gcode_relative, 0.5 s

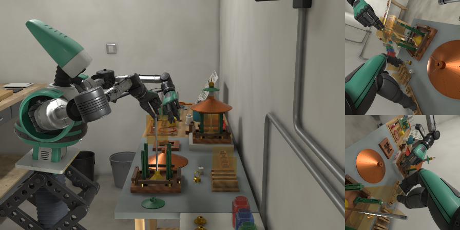R 428 35 275, 49 6 -87, 2 100 7, 0, tips 15 41 125, 24 54 126, 6 55 125, -10 42 58, -22 42 52. L 498 292 203, 41 -21 -89, 21 97 -13, 96, tips 15 12 123, 23 -106 124, 7 -105 125, -10 -40 66, -21 -39 59. Base. Camera 573 -1692 700, -4 97 -23, 100 4 -1

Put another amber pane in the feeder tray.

T1 G91 G1 X-0.4 Y0.4 Z-63.2
